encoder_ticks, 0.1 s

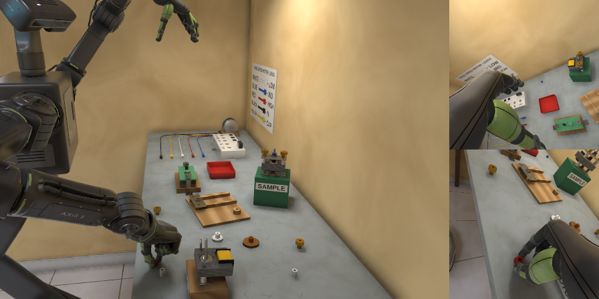R joints 65 103 -97 123 112 -29 -43, 291 -347 17, -5 11 -99, 74 67 4, 1, tips 15 35 125, 16 58 126, 7 43 69, -10 40 61, -21 39 55. L joints 143 19 -90 80 102 -103 68, 423 56 515, 0 0 -100, -99 -14 0, 96, tips 15 12 123, 21 -106 124, 4 -106 125, -13 -107 122, -28 -104 102. Torso joints 427. Base. Camera 233 -1060 530, 28 91 -32, 96 -29 2
2787,3215,939,3451,3321,1723,1558,1,15,35,125,16,58,126,7,43,69,-10,40,61,-21,39,55,3679,2264,1029,2955,3211,876,2821,96,15,12,123,21,-106,124,4,-106,125,-13,-107,122,-28,-104,102,427,0,0,2048

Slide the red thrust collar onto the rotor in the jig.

2806,3252,1010,3478,3320,1655,1620,0,15,42,123,17,52,124,7,43,66,-10,41,59,-21,40,53,3679,2265,1029,2956,3211,876,2821,96,15,12,123,21,-106,124,4,-106,125,-13,-107,122,-28,-104,102,427,0,0,2048
